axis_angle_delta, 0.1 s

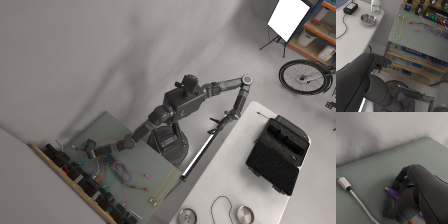R -194 -806 -3, -24 -36 -90, -82 57 -1, 15, tips 17 26 106, 17 67 108, 7 45 68, -10 41 60, -22 40 56. L 235 133 258, -63 -41 -66, -71 65 27, 96, tips 15 12 123, 21 -106 124, 4 -106 125, -13 -107 122, -28 -104 102. Base. Camera 539 -696 1720, -35 35 -87, 53 84 13

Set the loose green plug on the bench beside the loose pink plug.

right position: 0.0 0.0 0.4; gripper: 1.4; thumb: 0.0 0.1 0.0; index: 0.0 0.0 0.0; middle: -0.1 -0.1 0.4; ring: 0.0 0.0 0.5; little: 0.0 0.0 0.2
left position: 0.0 0.0 0.0
base: 0.0 0.0 0.0
